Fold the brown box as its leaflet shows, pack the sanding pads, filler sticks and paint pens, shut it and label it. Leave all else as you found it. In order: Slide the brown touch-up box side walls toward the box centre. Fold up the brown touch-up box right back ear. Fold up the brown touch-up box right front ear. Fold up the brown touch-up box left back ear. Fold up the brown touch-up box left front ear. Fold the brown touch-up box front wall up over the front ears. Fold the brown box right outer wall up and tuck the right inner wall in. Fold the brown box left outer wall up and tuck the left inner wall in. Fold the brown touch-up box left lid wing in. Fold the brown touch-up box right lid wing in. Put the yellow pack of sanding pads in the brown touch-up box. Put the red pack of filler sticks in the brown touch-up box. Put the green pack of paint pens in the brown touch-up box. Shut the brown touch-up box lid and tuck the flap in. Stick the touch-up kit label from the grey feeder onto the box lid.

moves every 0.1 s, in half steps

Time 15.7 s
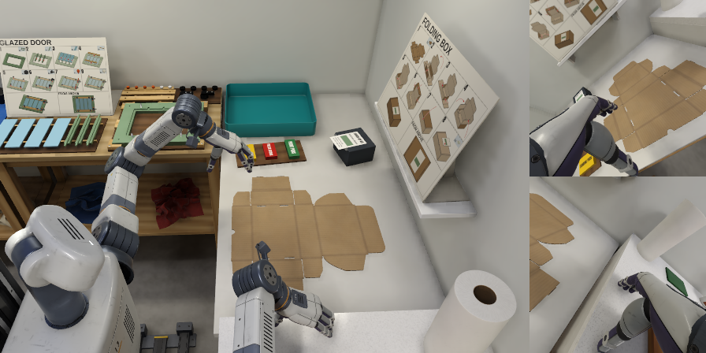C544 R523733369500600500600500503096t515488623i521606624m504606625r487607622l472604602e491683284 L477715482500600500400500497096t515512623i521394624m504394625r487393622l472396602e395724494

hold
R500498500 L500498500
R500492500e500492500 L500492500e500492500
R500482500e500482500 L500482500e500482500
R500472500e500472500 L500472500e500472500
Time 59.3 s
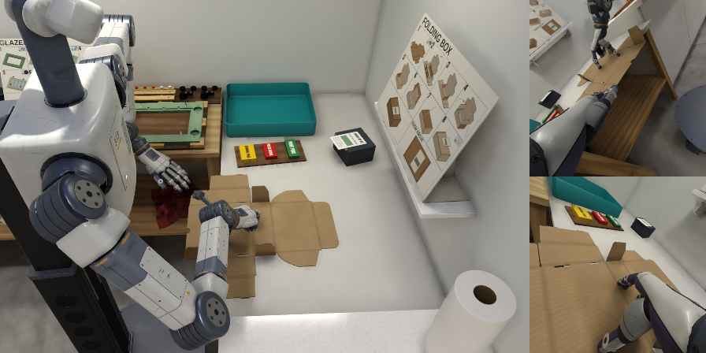C544 R484763463494599513572495569096t515487623i524606624m506606625r490540566l478539560e468707356 L413769515512599493413514548028t556396574i526359600m505347602r482355597l461380588e390653570

L498572489500480503500
L528542496502488501500
L553514499502496501500
Rm501503500 L562496504
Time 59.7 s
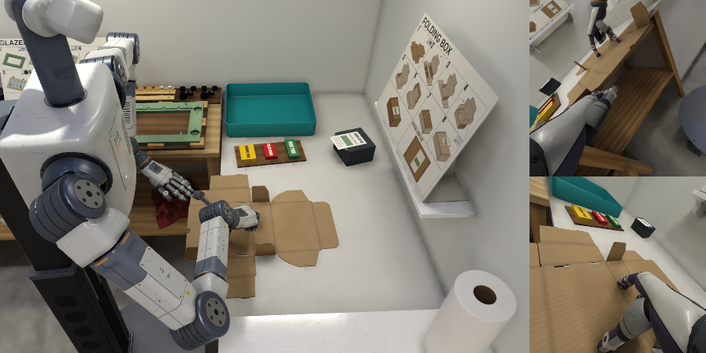C544 R484763463494599513572495569096t515487623i524606624m506606625r490540566l478539560e468707356 L417779514512599495409512539028t556396574i526359600m505347602r482355597l461380588e391664568

L550474510502510504500
L536458512502522504500
Rt503505501 L526452519502532504500
Rm500503500 L525454523502536504500
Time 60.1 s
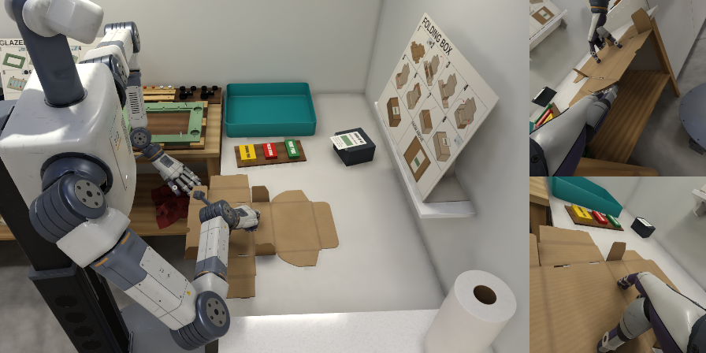C544 R484763463494599513572495569096t515487623i524606624m507606625r490540566l478539560e468707356 L425772516508600496414509551028t556396574i526359600m505347603r482355597l461380588e391655570

L523460522501538506500
L523466517501536506500m500499499
L519470504502530504500i501497497
L517470490502526504500i501497496
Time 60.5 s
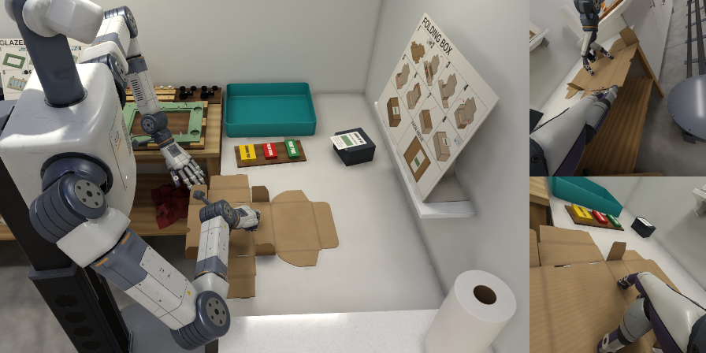C544 R484763463494599513572496569096t515487622i524606624m506607625r490540566l478539560e469707356 L429764519504600496430505571028t556396574i526359600m504346602r482355597l461380588e390645571

L517472483503522502500
Rm500502501 L515480476503516502500
L511486468503510502500i501497496
Rt504505501 L509492462502508504500i502497495
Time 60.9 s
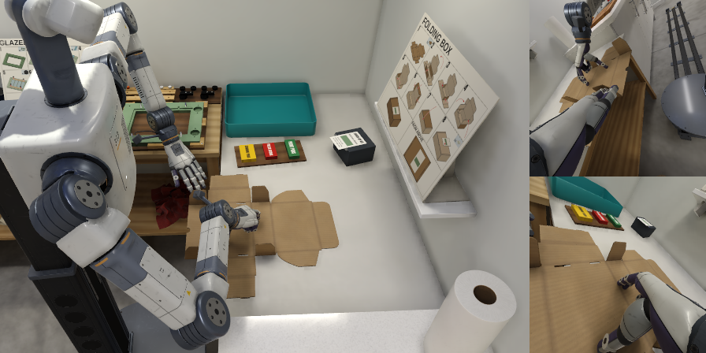C544 R484763463494599513572496569096t515487622i524606624m506607625r490540566l478539560e469707356 L432759514501600499439502579029t556396574i526357598m504346602r482355597l461379588e390644571

L510502460504508505500
Rt504504501 L511512458505508504500i501499498
L511524461506508502500i501499498e522544501
L511536468508508503500i500501501e538548499
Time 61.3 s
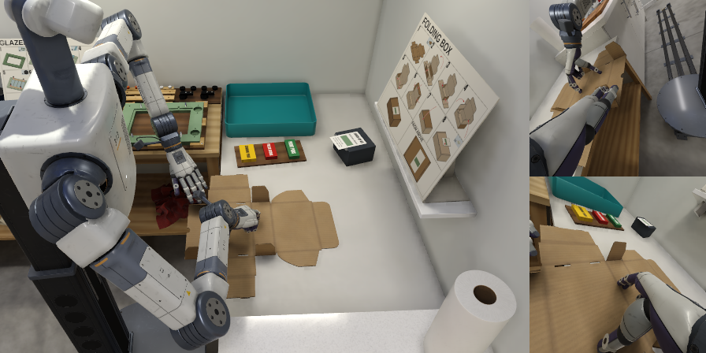C544 R484763462494599513572496569096t515488623i524606624m507607625r490540566l478539560e469707356 L433761506498600502444497583030t556396574i528356594m504346602r482355597l461379588e393650571

L512532477i499501502e538538499
Rm500501501 L507516490502504501500e521518498
L496504495497500500500i499500502
L489496494494494498500
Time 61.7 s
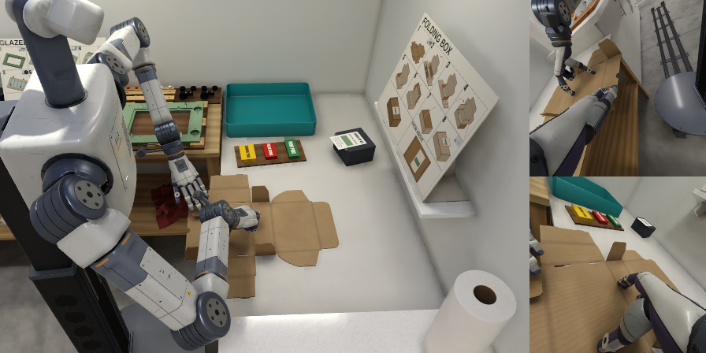C544 R484763463494599513572495569096t515488623i524606624m507607625r490540566l478539560e469707356 L434765502498600504446496584030t556396574i527356596m504346602r482355597l461379588e397655571

Rt503504500 L483494490492490494500i500501501m501500501
L480494490492490494500
L481496489492492494500i500500499m501501500
Rt504504501 L480498487491490496500i500500499m500501501
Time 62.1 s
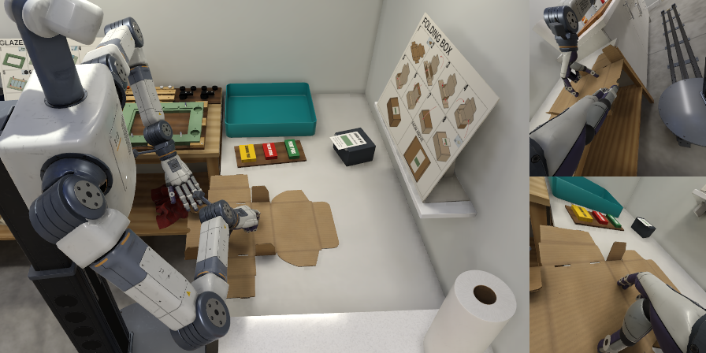C544 R484763462494599513572495569096t515488622i524606624m506607625r490540566l478539560e469707356 L430763500502600498440502580029t556396574i526357597m504347602r482355597l461379588e393655570

Rt503504501m499500500 L471506481491484496500m500499499
Rt504504501 L462512477491480496500m501500500
Rt505504501 L457516471489478494500m501501501
Rt504505501 L451518466486474495500i500500501m501502501e476536489
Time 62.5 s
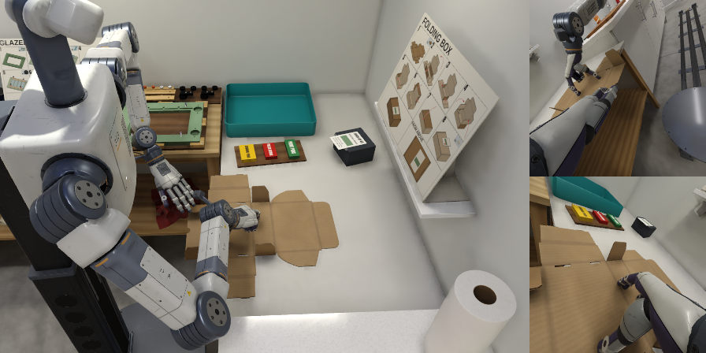C544 R484763463494599512572496569096t515487622i524606624m506607625r490540566l478539560e469707356 L422765495506599492431510571029t556396574i526357596m505347602r482355597l461379588e389658569

L450518460486472495500m499500500r500501501e469544485
Rm500500501 L450518460488470493500
L457528461488470496500r501500500
L467542461488472499500r500499500
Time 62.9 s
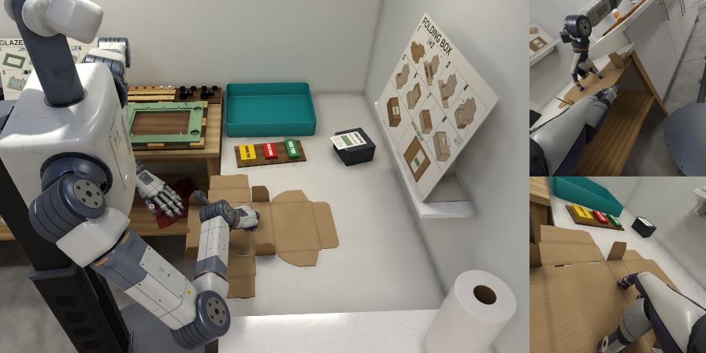C544 R484763463494599512572496569096t515487622i524606624m506607625r490540566l478539560e469707356 L412769486513598485418519553029t556396574i526357597m504347602r482356598l461379588e383669565

L481558459489472502500i500500499
Rm500499502 L491572458489472504500
L498560469492480504500
L502530487496490502500i500499500r500500499
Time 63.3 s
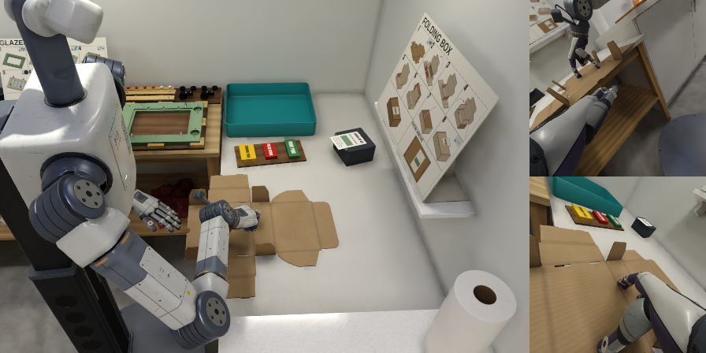C544 R484763463494599513572496569096t515487622i524606624m506607625r490540566l478539560e469707356 L409782477515597480409521536029t556396574i526357597m504347602r482355598l461379588e377684557

Rm500499501 L503506500
Lr500500499
hold
hold
Rm499498501
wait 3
Rm500498501
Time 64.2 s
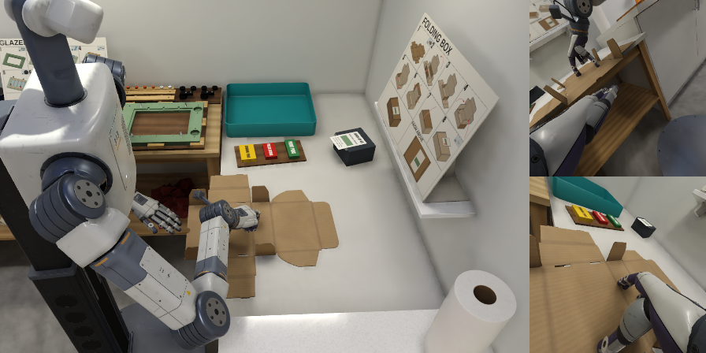C544 R484763463494599513572495569096t515487622i524606624m506607625r490540566l478539560e469707356 L409782477515597480409521534029t556396574i527356597m504347602r482355597l461379588e376685556

hold
hold
hold
hold
hold
hold
hold
hold
hold
Rm500497501
hold
hold
hold
L502502501
hold
hold
hold
hold
hold
Rm499497502
hold
hold
hold
hold
Rm500497501
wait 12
Rm500498501
hold
hold
hold
hold
hold
hold
Rt502505501
L504500501
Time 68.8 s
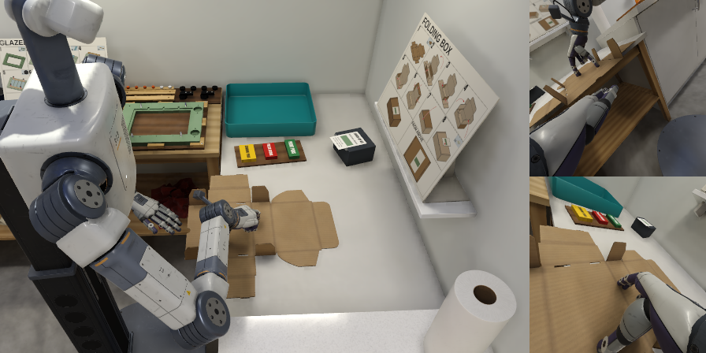C544 R484763463494599513572496569096t516487622i524606624m506606625r490540566l478539560e469707356 L409783477515597480409521534029t556396574i527356597m504347602r482355597l461379588e376685556

R498524499 L526500502
L552498504
L565488506
R498526499 L562476506
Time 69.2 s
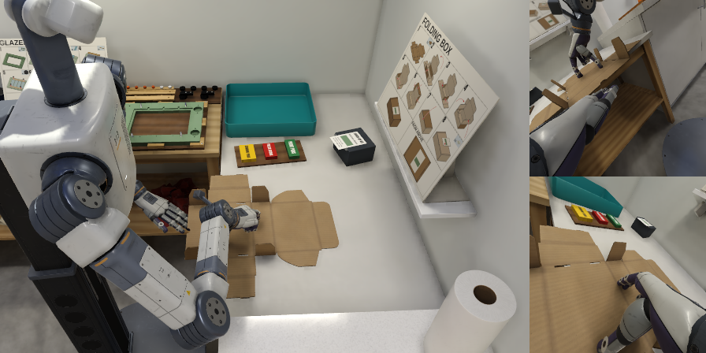C544 R484763463494599513572496569096t516487622i524606624m506606625r490540566l478539560e469707357 L419781477515597480409521535029t556396574i527356597m504347602r482355597l461379588e379685557

L542470504501498498500
L519466501502498494500r500499500
L509462502504498491500r499498498
L509460502506498492500
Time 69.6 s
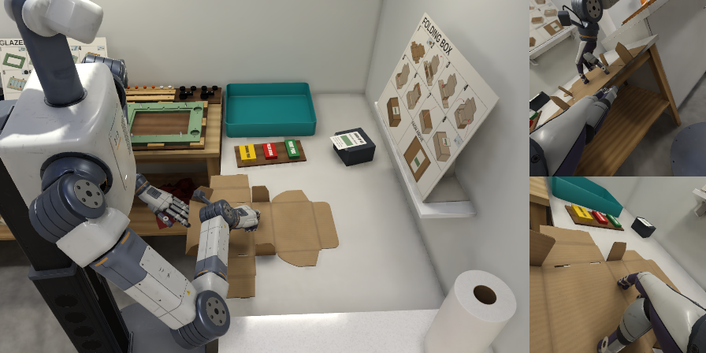C544 R484763463494599513572496569096t515487622i524606624m506606625r490540566l478539560e469707357 L422774477518597482409523534028t556396574i527356597m504348604r482357600l461379588e380682559

L516458502506498495500m501498498
L523462502506498495500r500496496
L530466503508498496500r500495495
L538470503508498496500r500495495l500501500
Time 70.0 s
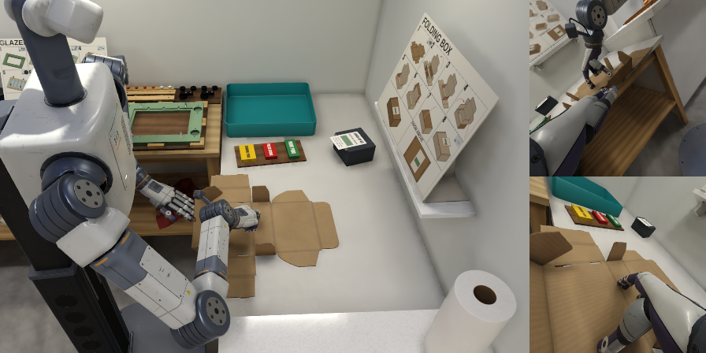C544 R484763463494599513572496569096t516487622i524606624m506607625r490540566l478539560e469707357 L426767478519597488409522534027t556396574i527356597m505351607r482360603l461379588e380680560

L545474503508498493500r500492490
Rm501497502 L548482503506498492500m500496495r500492490
L535490503504500495500m499496495l499496495
Lr498495492
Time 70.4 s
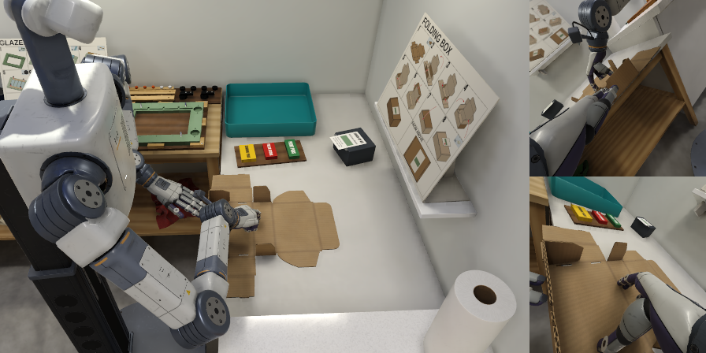C544 R484763463494599513573496569096t516488622i524606624m505608625r490540566l478539560e469707357 L433764479522597491409523534028t556396574i527356597m505350606r484357600l461381590e382680561

R497526498t502504501m502496501 L499506502500500497500m499495493e503504500
L484514498499500494500m499494492r498494491
L472522497498500493500m499494492r498495492
Rt501505501 L467526498498500493500r499496493
